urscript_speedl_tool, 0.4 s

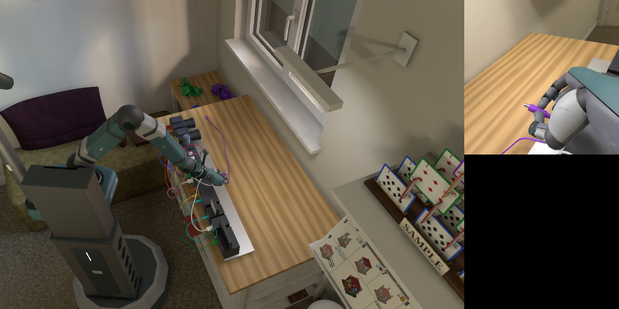R 13 1398 1092, 40 64 65, 67 28 -69, 1, tips 17 34 107, 19 54 108, 7 45 63. Base. Camera 2351, 3 75 66, 100 -4 0

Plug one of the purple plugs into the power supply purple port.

speedl(in_tool([-0.151, -0.029, -0.180, -0.10, 0.05, 0.47]), a=5)
rq_move(254)
set_thumb([0.000, 0.000, 0.000])
set_index([0.001, -0.002, -0.003])
set_middle([0.000, 0.000, 0.000])
set_base([0.000, 0.000, 0.000])
